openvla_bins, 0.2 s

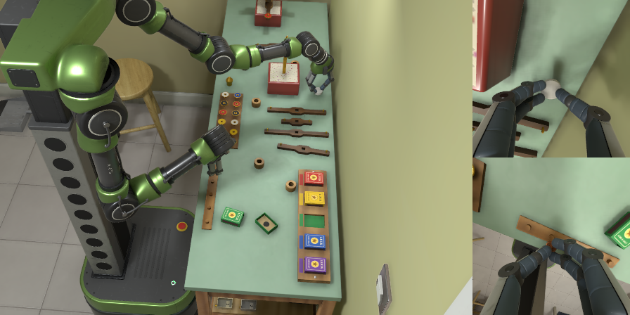R -82 41 1805, 0 63 77, 43 70 -57, 0, tips 0 -8 145, 12 9 147, -12 3 146. L 326 -277 2110, 0 63 77, 98 -14 12, 15, tips 0 15 145, 12 -16 147, -12 -17 147. Base. Camera 2259, 0 -63 -77

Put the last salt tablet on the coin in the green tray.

128 128 128 128 128 128 0 128 128 128 128 128 128 128 128 128 116 131 110 128 142 144 0 128 128 128 128 128 128 128 128 128 128 128 128
